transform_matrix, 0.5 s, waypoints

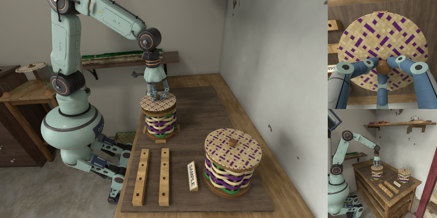R 425 -100 220, 0 0 -100, 56 83 1, 18, tips 0 -16 146, 15 9 146, -15 8 146. Base. Camera 509 -745 591, -8 82 -56, 100 3 -9
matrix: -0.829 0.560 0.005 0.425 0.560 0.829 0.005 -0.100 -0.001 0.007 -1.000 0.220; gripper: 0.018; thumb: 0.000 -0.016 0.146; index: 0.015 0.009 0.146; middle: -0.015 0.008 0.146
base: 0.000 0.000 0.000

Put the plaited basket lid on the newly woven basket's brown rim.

matrix: -0.828 0.560 -0.002 0.425 0.560 0.828 0.005 -0.102 0.004 0.003 -1.000 0.214; gripper: 0.003; thumb: 0.000 -0.001 0.139; index: -0.003 -0.002 0.135; middle: 0.004 -0.002 0.135
